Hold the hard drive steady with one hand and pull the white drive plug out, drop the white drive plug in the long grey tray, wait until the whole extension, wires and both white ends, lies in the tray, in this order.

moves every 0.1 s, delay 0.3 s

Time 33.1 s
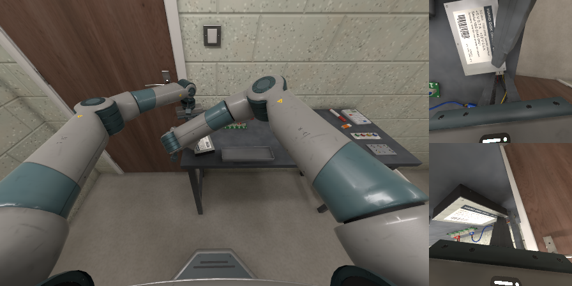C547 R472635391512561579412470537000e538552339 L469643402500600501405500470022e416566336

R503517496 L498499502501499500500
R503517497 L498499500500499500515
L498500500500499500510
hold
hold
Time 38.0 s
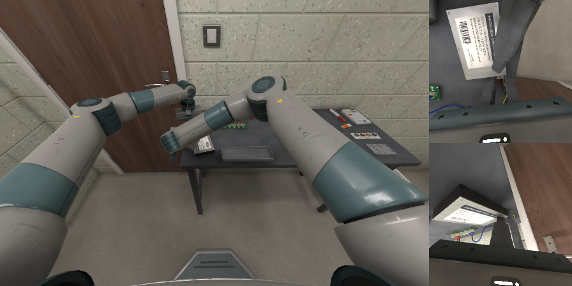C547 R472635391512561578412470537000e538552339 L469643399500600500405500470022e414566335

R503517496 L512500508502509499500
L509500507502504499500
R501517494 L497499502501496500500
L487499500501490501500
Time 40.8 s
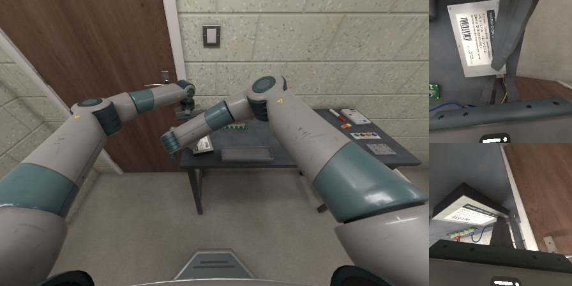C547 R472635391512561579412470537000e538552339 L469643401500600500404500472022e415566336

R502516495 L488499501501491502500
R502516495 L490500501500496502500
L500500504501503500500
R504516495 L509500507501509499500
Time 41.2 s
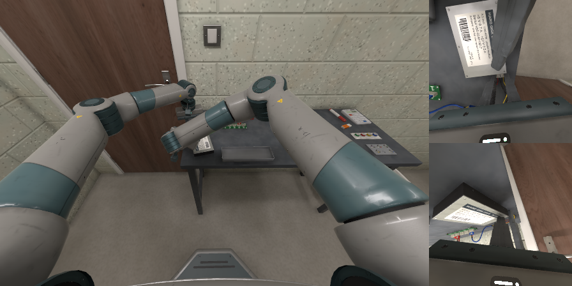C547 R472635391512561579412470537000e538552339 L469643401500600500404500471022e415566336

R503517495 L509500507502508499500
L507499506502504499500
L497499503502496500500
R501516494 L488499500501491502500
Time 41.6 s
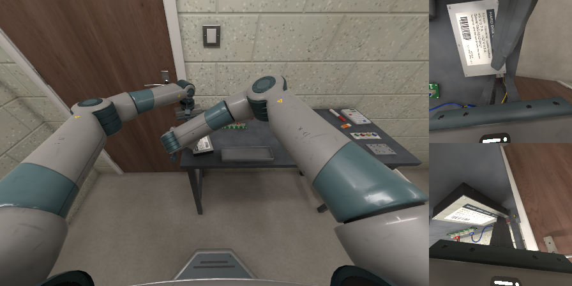C547 R472635391512561579412470537000e539552340 L470643401500600500403500474022e417567336

R502516495 L488499500501491502500
R502516495 L490500501500496502500
L500500503500503500500
R504516495 L509500506501509499500
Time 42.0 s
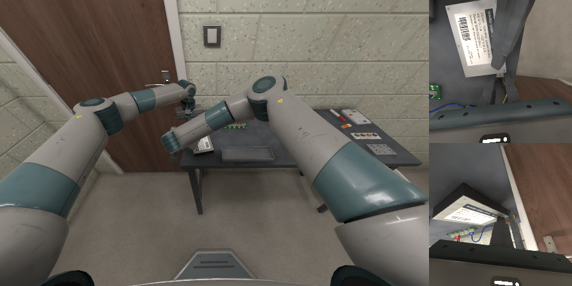C547 R472635391512561579412470537000e538552339 L469643401500600501404500471022e416566336

R503517495
R503517495
L497500502501496500500
R501516494 L488500500501491502500
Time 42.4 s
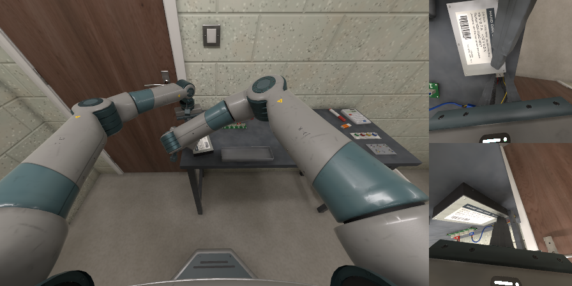C547 R472635391512561579412470537000e538552339 L469643401500600500404500472022e416566336

R502516495 L488500500501491502500
R502516495 L489500500
L496500502500501501500
R504516495 L500500503500504501500
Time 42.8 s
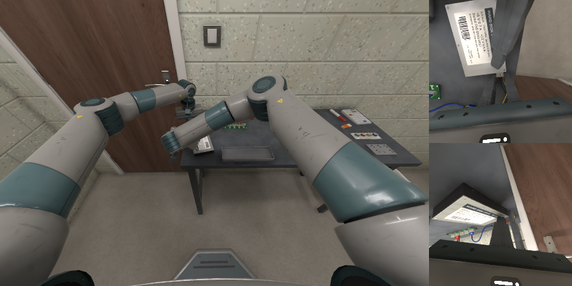C547 R472635391512561579412470537000e538552339 L469643402500600501404500471022e416566336

R503517495
L500500503501502500500
L500500502501501500500
hold
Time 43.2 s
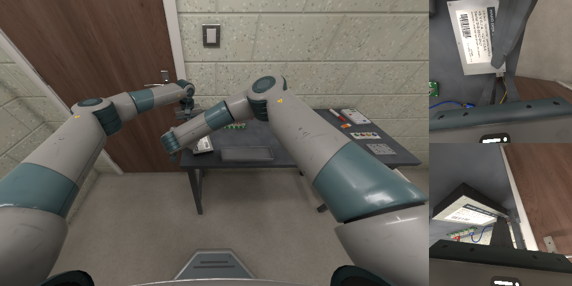C547 R472635391511561579412469536000e538552339 L468643402500600500405500469022e415566336

R502516495
hold
L499500503
R503516494 L499500504
L499500505502500500500
L498500505502499501500
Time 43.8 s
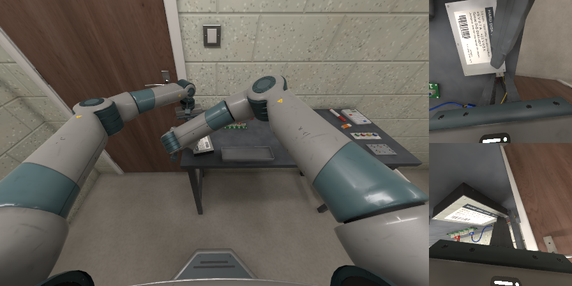C547 R472635391512561579412470537000e538552339 L469643402500600500404500471022e416566336

L495500504502497501500
L491500504502496502500
L490500503502496502500
L491500504
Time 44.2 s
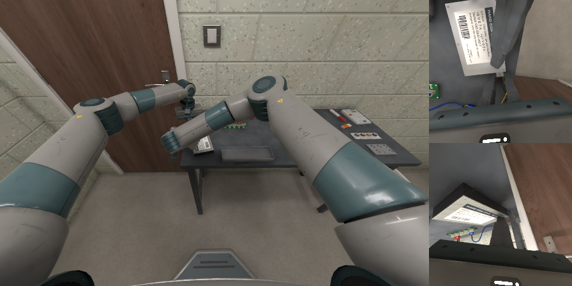C547 R472635391512561579412470536000e538552339 L469643402500600500404500472022e416566336

L500500506502503501500
R504517494 L508500509502508499500
L510500509502508499500
L506500508
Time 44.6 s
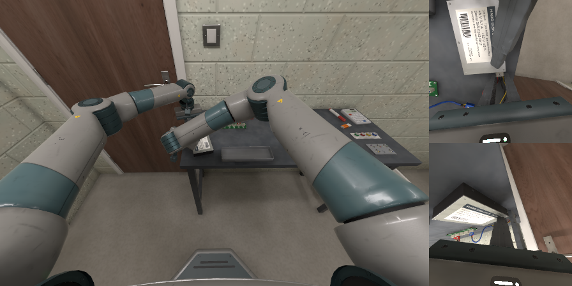C547 R472635391511561579412469536000e538552339 L468643402500600501405500468022e415566336

R502517493 L496500503502496501500
L486500500501490502500
R503517494 L486500500
R503517494
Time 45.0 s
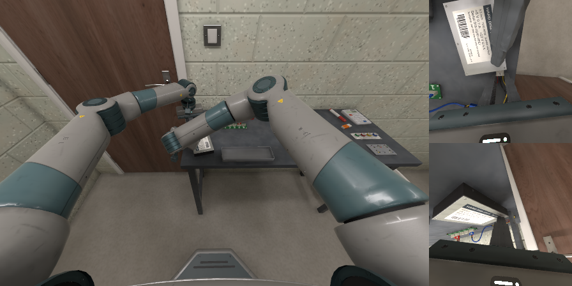C547 R473635391512560579412470536000e539552340 L470643403500600501403500476022e418566337

L502500502500504500500
R504516494 L512500504501510499500
L513500505
hold
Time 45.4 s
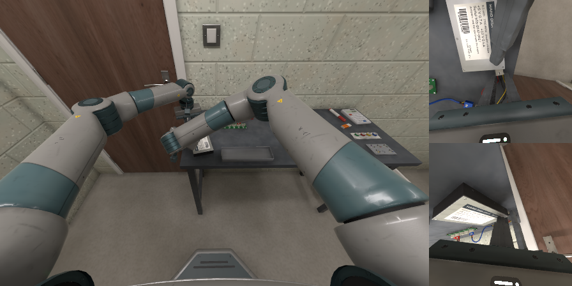C547 R472635390511561579412469536000e538552339 L467643403499600502406500467022e415566335

R502517494 L503500500500498499500
L497500498500495500500
hold
L499500498
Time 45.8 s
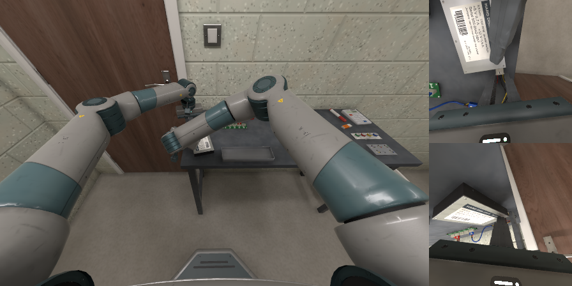C547 R473635390512561579412470537000e539552339 L469643404499600502403500476015e418566336

R503516494
hold
L501500499
hold
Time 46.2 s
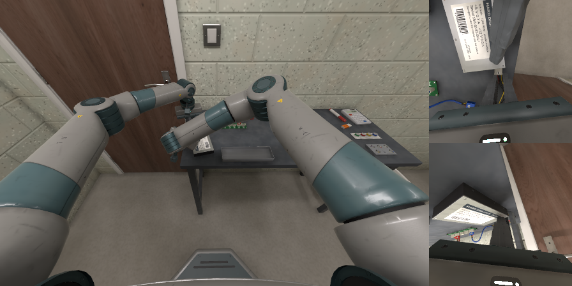C547 R472635390512561579412470536000e538552339 L468643404499600502404500472014e417566336

hold
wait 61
R503517495 L501500499500500500523
R502517496
L503500496499501500500
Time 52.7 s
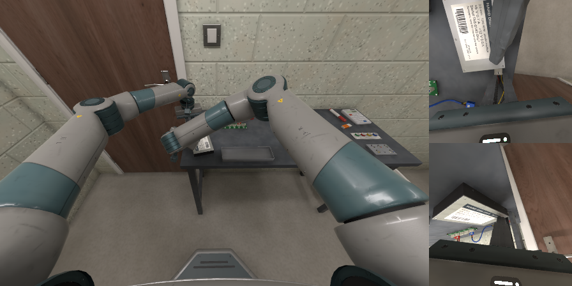C547 R472635390512561579412470537000e538552339 L468643404499600502404500472014e416566336

R502516497 L503500494498501500500
L505500491498502499500
L505500491498502499500
hold
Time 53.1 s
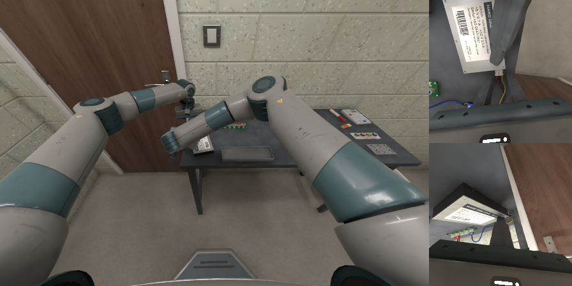C547 R472635391512561579412470537000e538552339 L468643403499600502404500472037e416566336

L502500497499501500500
hold
hold
hold
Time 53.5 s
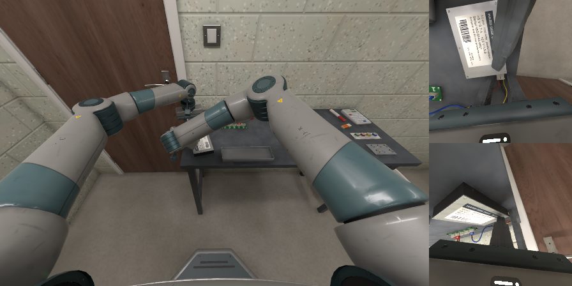C547 R472635391512561578412470537000e538552339 L470643401500600500403500474037e416566336

L500500500500500500463
hold
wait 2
L500500501
L500500502
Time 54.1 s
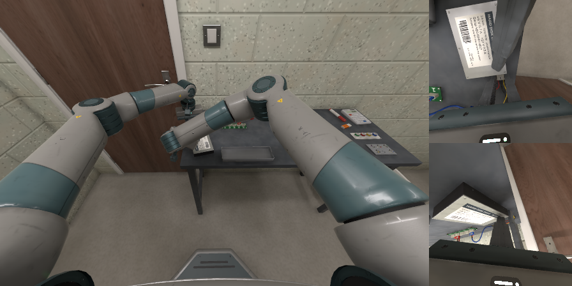C547 R472635391512561578412470537000e538552339 L470643400500600500403500474022e415566336

L499500504
L499500506
L499500506
hold
hold
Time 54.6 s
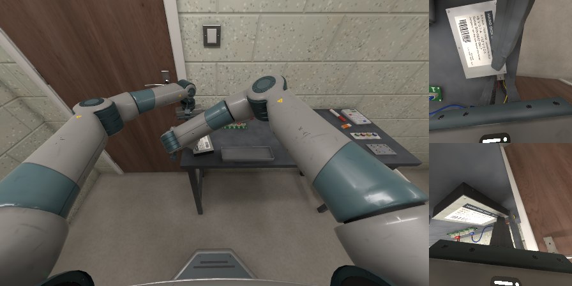C547 R472635391512561578412470537000e538552339 L470643401500600500403500474022e416566336

hold
R502511497 L500497501
R502505496 L500492502
R505494495 L500482502
R509482492 L500473501
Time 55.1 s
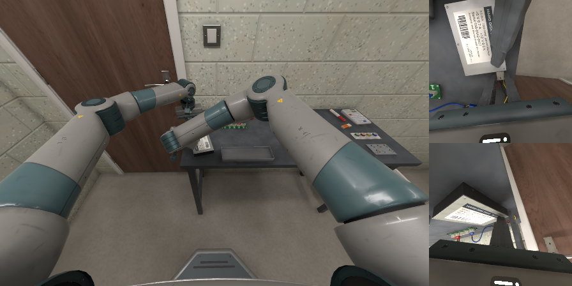C547 R472635391512561578412470537000e538552339 L469643402500600500403500474022e417566336

R522472486 L501460500
R535468479 L501453499
R547471476 L500447500
R552474477 L501447500
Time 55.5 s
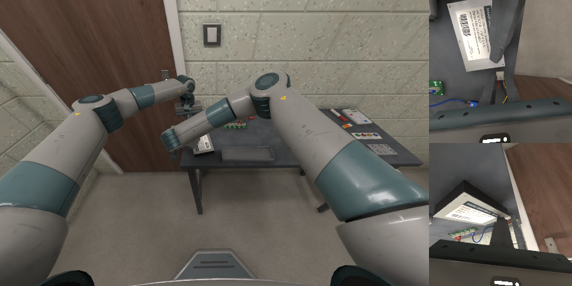C547 R474633388512564576412471538000e541549338 L469638402500600500403500474022e417563335

R556478482 L505447499
R559483486498501500514 L510449495
R562488492496501500508 L521456488e513474501
R564492495494501501500 L531465482500501501500
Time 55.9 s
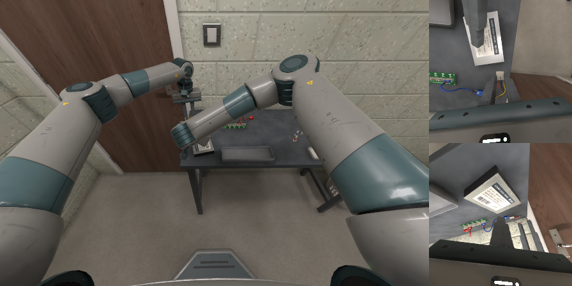C547 R487622382511564576412471537000e554539340 L469621403500600500403500474022e416554336

R565495498493501501505 L540478477500503500500
R565496498493500501512 L544489475500504500500
R563497498492500501500e565490478 L546497473499505500500
R562496498492500501506e566490473 L546500473499505500500
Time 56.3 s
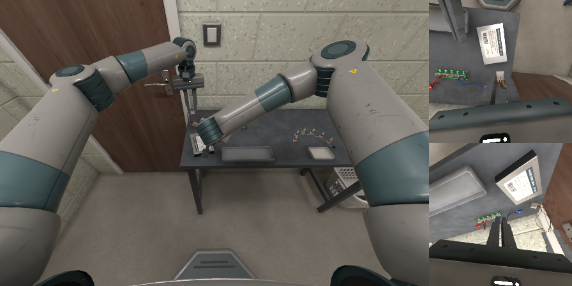C547 R509617378511567574412472539006e576533338 L475604400500600500403500474022e419544336

R562495499492501501500e563491470 L545501473500505500500
R563496498492500501506e562494466 L545501473500504500500
R562495498493500501500 L545500473500505499500
R562496498493500501506 L545500473500505499500
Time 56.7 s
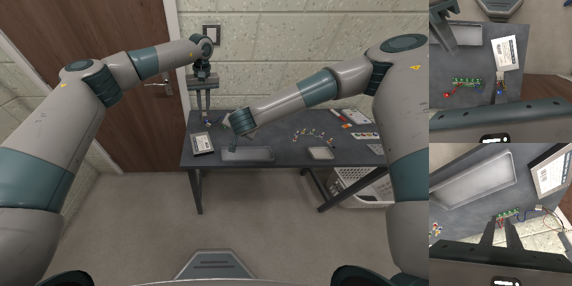C547 R531616378510573567413474541024e600529330 L491602391500600500402499480022e426542337

R562496498493501501500 L545501473500505499500
R561495499492501501506e547499459 L545501473500505500500
R561495498492500501500e544507459 L545501473500504500500
R561494498493500501505e543514458 L544500473500504500500
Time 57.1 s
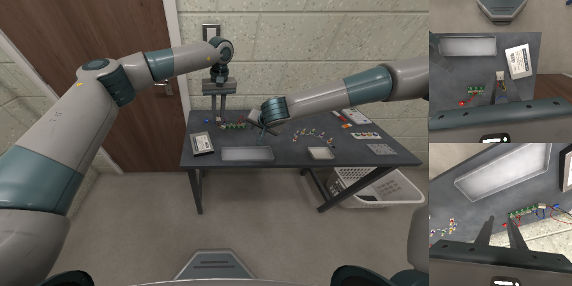C547 R554615378509580560413477543036e623527317 L507602382500600500401500486022e434542338

R562495498493500500500 L544500473500505499500
R562495498493500500506 L543500474500505499500
R561495498492500501500 L539500476500504499500
R561495498492501501506 L532500480500503499500
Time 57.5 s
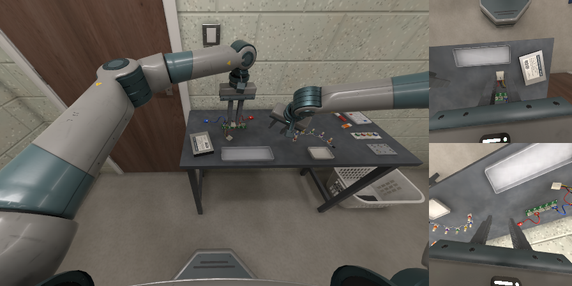C547 R576613378507585552413480546047e640529301 L523603373499600500400499491022e446542338

R561494498493501501500 L523500485
R559494498493500500504e514504476 L514500490500502500500
R553495498494500500500 L506499495
R545495498495500500500 L502499497
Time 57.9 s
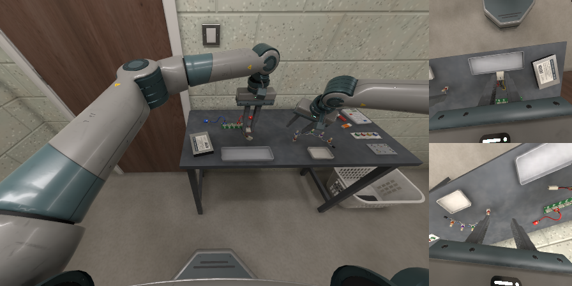C547 R598612378506590544414483547059e651533288 L538603365500600500400500497022e457542337

R533496498496500500500
R521497498497500500500
R510498499
hold
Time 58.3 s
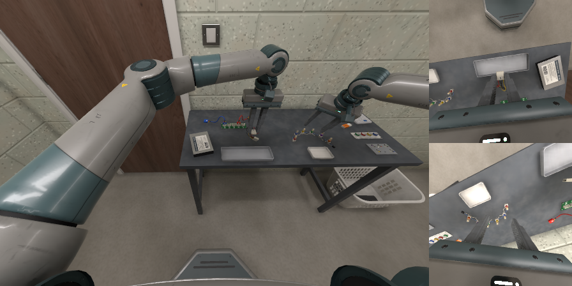C547 R618611377505593536414486549063e656535279 L542603362500600500400500498022e461542336

hold
hold
hold
hold
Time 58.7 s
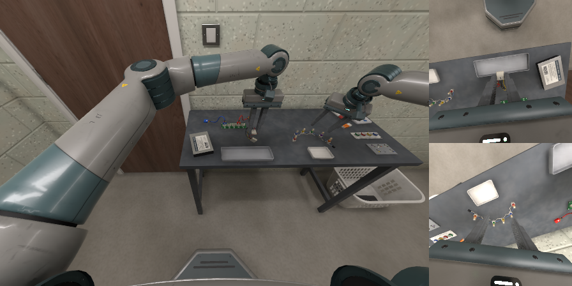C547 R624610377505594534414487549063e657536278 L542603362500600500400500498022e461542336

R498499499 L498498498
R497498499
hold
R498498499
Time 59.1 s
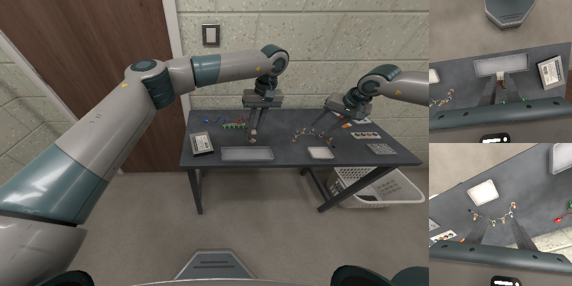C547 R624610377505594534414487549063e657536278 L542604362500600500400500498022e461542336

hold
hold
hold
hold
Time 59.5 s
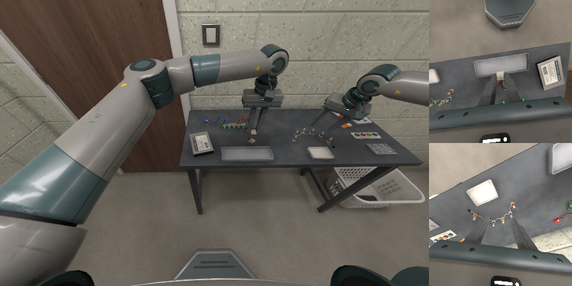C547 R623610377505594534414487549063e657536278 L542603362500600500400500498022e461542336

L499499498500501500500
L499499498500502500500
L499498497500505500500
L499498497500507500500
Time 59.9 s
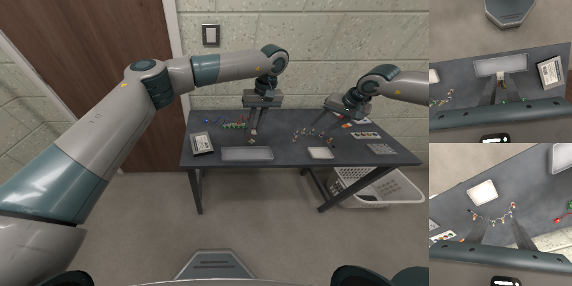C547 R623610377505594534414487549063e656536278 L542603362500600500400500498022e461542336

L499498496500511500500
L499498495500513500500
L499498494500516500500
L499498494500517500500
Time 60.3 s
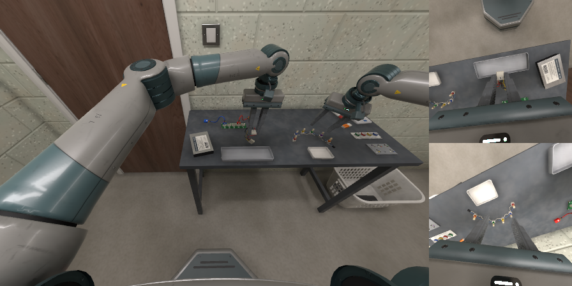C547 R623610377505594534414487549063e656536278 L542603362499600500400500503022e461542336

L500498494500518500500
L500497493500518500500
L500497493500518499500
L499497493500518499500
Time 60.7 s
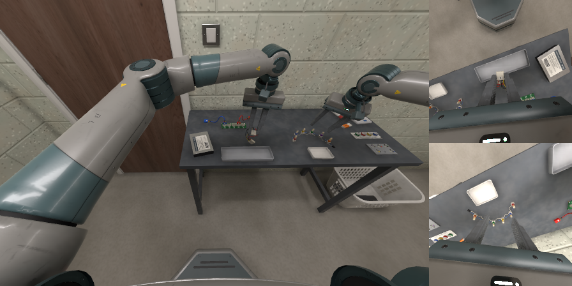C547 R623610377505594534414487549063e656536278 L542603360499600500402499522022e460542336

L499498494500518500500
L500498494500518500500
L500498494500518500500
L500497493500518500500
